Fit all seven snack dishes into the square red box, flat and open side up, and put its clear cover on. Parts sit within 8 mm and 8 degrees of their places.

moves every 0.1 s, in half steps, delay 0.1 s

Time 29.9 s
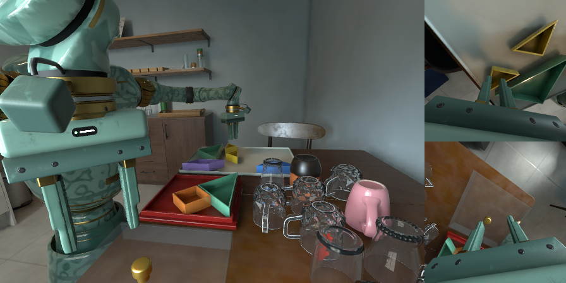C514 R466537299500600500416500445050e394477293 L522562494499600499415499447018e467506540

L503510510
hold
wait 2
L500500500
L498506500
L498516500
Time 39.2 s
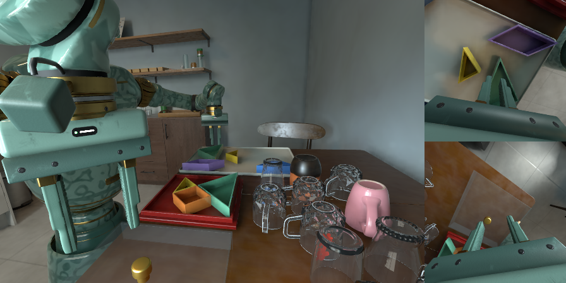C514 R466537299500600500416500445050e394477293 L501559470499600499401499515017e473516533

L518518563500516498500
L510520541502512498500
L505518524502508500500
L503512510
hold
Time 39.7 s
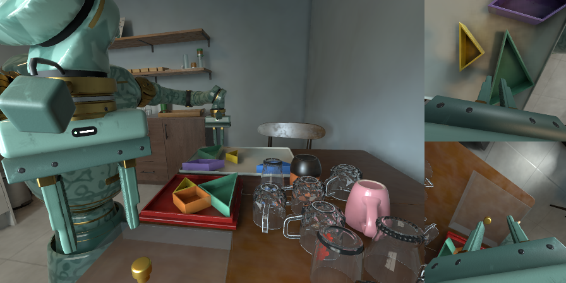C514 R466537299500600500416500445050e394477293 L503563477499600499403499523017e467511540

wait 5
L498500500
hold
hold
hold
L498510500
L498520502
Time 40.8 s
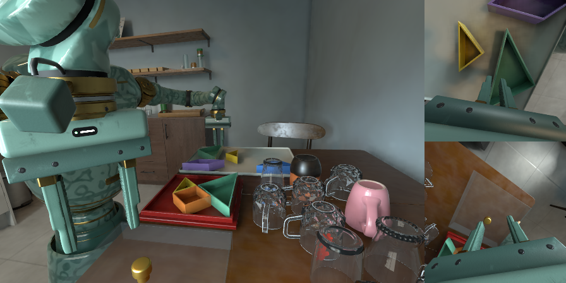C514 R466537299500600500416500445050e394477293 L503563477499600500403500522017e467511540

L498532502
L498536500
L498532500
L498524500
L500514500
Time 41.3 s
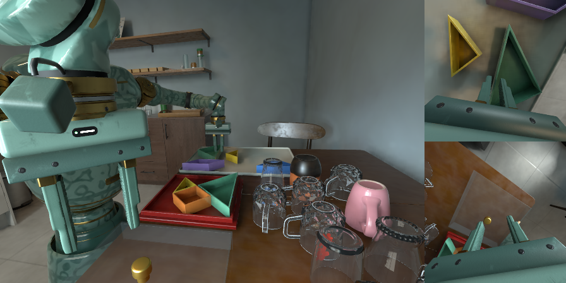C514 R466537299500600500416500445050e394477293 L503572478499600500403499522017e466514539

L500506500
hold
hold
L498498500500500500482
hold
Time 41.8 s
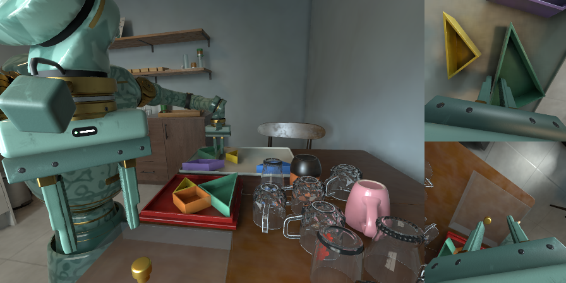C514 R466537299500600500416500445050e394477293 L503573477499600499403499522009e466514539

hold
L500500502
hold
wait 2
L500480500
L498458498500498500500
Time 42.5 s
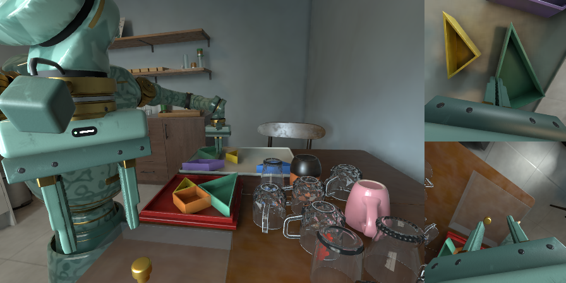C514 R466537299500600500416500445050e394477293 L503572478499600500403500522003e466514540

L496432492500494500500
L495420484500490500500
L492434468500478500500
L489458453500468500500
L489478447500464500500
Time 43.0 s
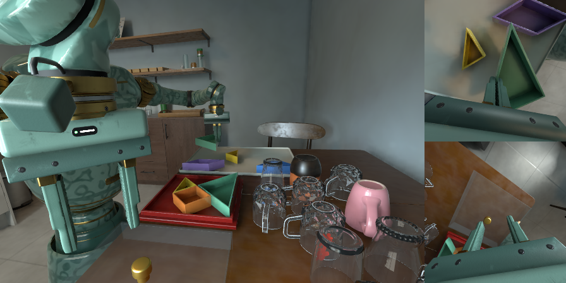C514 R466537299500600500416500445050e394477293 L502556471500600500400500507003e471513536

L487488445500462500500
L487494447498462502500
L487496447498462502500
L487498447500462500500
L487498445500462500500
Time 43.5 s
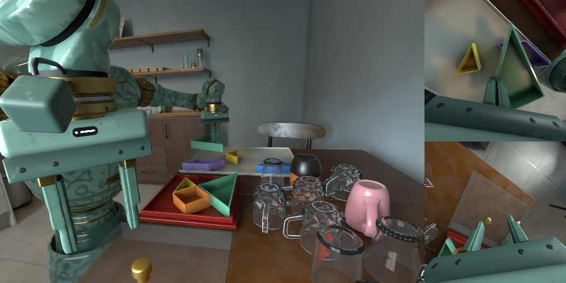C514 R466537299500600500416500445050e394477293 L499555457499600500404499472003e481516525

L487498445500462500500
L485498447500462502500e529508454
L485498449498462502500
L487498447498462500500
L487496447500462500500
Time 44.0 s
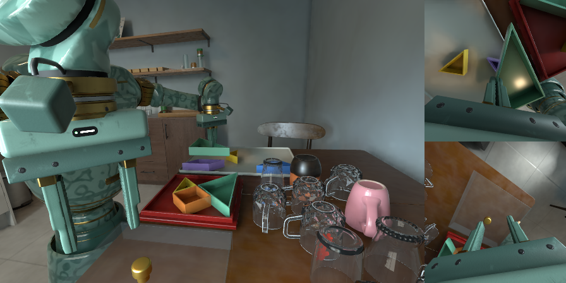C514 R466537299500600500416500445050e394477293 L495555442499600500420499440003e489517512

L487496447500462500500
L487496447498462500500
L487498447498462500500
L487500449500462500500
L485500449500462502500e515498449
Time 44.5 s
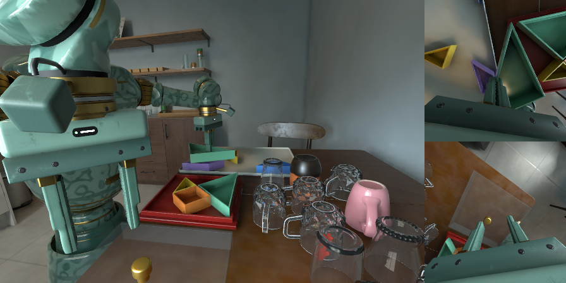C514 R466537299500600500416500445050e394477293 L492555428499600501446500416003e496514499

L485504449498464502500
L487508451498466500500
L489510457500470500500
L490512467500476500500
L493512476498482500500
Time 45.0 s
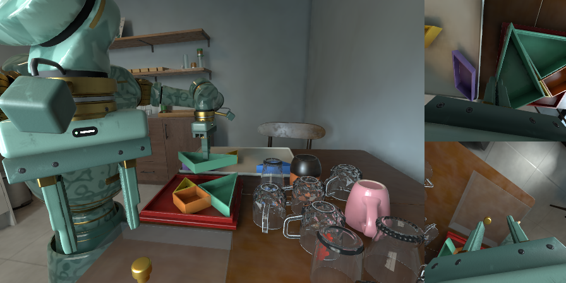C514 R466537299500600500416500445050e394477293 L489559415498600501475500403003e498514486

L495512486498488500500
L498506494
L498502498
hold
hold
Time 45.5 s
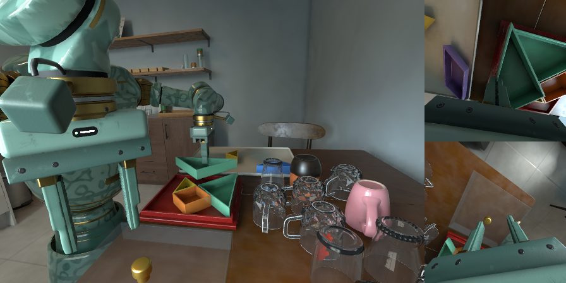C514 R466537299500600500416500445050e394477293 L489561414498600500479500402003e498515485

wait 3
L500506500498500498500
L500512500
L500518500
L500522500
L498522498
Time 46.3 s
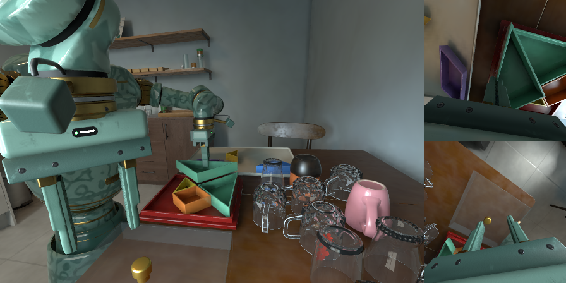C514 R466537299500600500416500445050e394477293 L489565414499600500479499402003e497519485

L498520494
L498518494e494522496
L498518498
L498516500
L498514502
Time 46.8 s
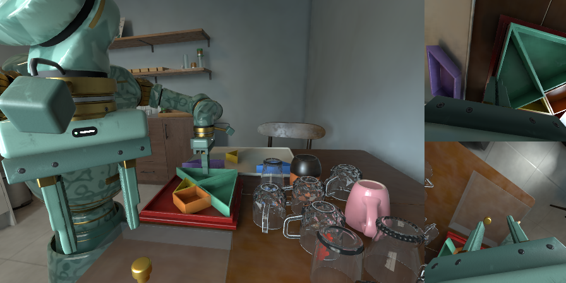C514 R466537299500600500416500445050e394477293 L489570413499600499479499402003e496524485

L498508502
L498506500500500498515
hold
hold
hold
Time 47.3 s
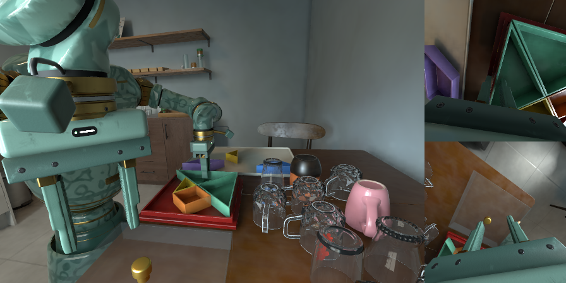C514 R466537299500600500416500445050e394477293 L489572413500600499479499402018e496525485

L500498502
hold
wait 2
L498480500
L498460502
L497440514
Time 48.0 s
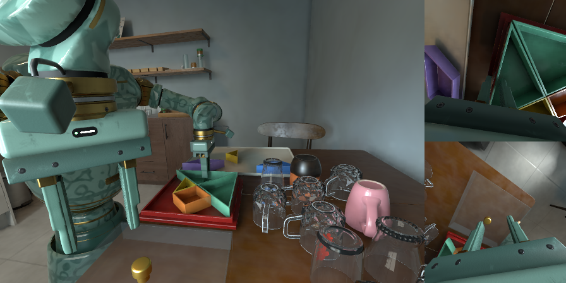C514 R466537299500600500416500445050e394477293 L489569413500600499479499402018e497521485

L492432533
L488448561500500502500e499466558
L483476583
L483502583500502502500
L486516567
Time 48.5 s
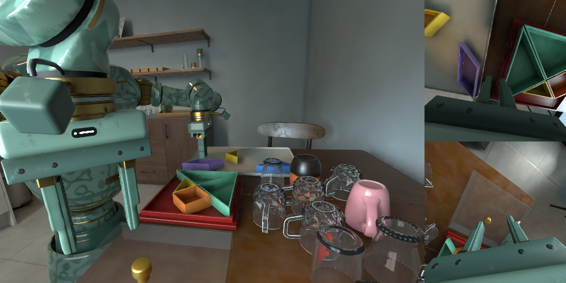C514 R466537299500600500416500445050e394477293 L486558427499600499479499402018e495514500

L491524545
L495524524502500502500
L499514510
L498504504
hold
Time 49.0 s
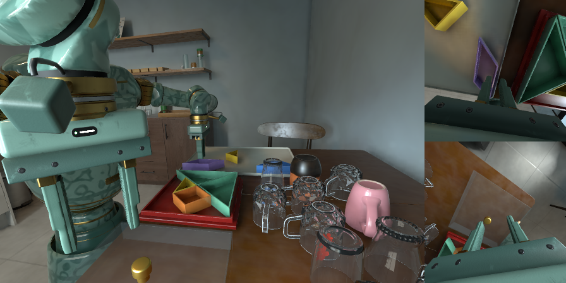C514 R466537299500600500416500445050e394477293 L485563435498600499478499402018e492516507

hold
L500512500
L500524500500500498500
L498534500
L498536500
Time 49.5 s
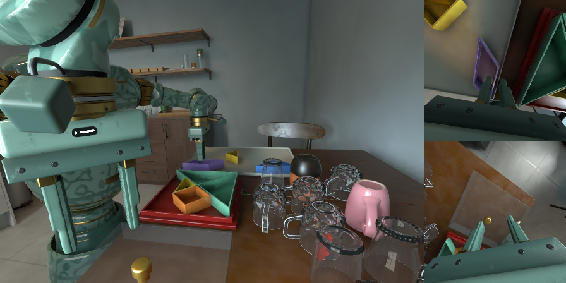C514 R466537299500600500416500445050e394477293 L485566435499600500478499402018e491519507

L500532500
L500522500
L500512500
L500506502
hold
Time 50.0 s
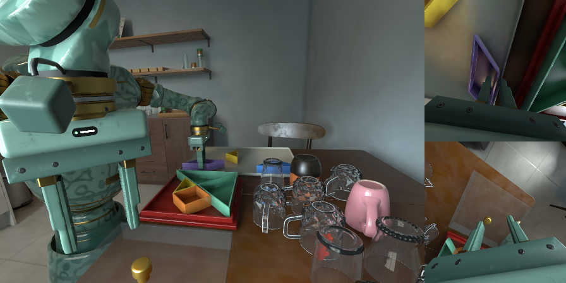C514 R466537299500600500416500445050e394477293 L485573435499600499478499402018e490523507

hold
L498500500500500500482
hold
hold
hold
